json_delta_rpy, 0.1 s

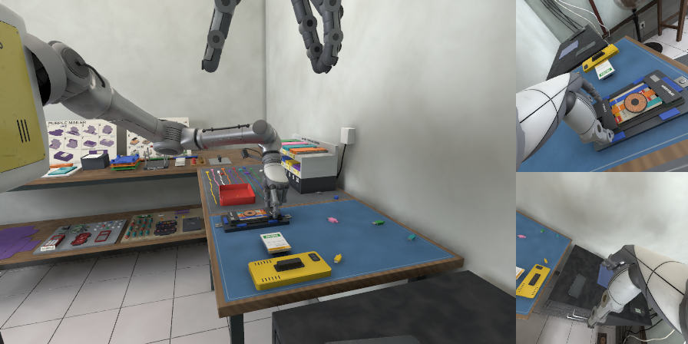R 514 -68 409, 0 0 -100, 100 0 0, 104, tips 9 -10 133, 25 112 135, 7 113 135, -11 113 131. L 559 399 34, -8 -4 -100, -26 97 -2, 42, tips 12 -10 134, 16 -90 135, 7 -47 70, -11 -45 61. Base. Camera 491 -381 364, 4 97 -25, 100 -4 -2

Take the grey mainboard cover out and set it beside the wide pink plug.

{"right": {"position": {"x": 0.4, "y": 0.0, "z": -0.2}}, "left": {"position": {"x": 0.1, "y": 0.0, "z": 1.1}, "grip": 0.26, "ring": {"ring_x": 0.0, "ring_y": -0.9, "ring_z": -0.3}}}
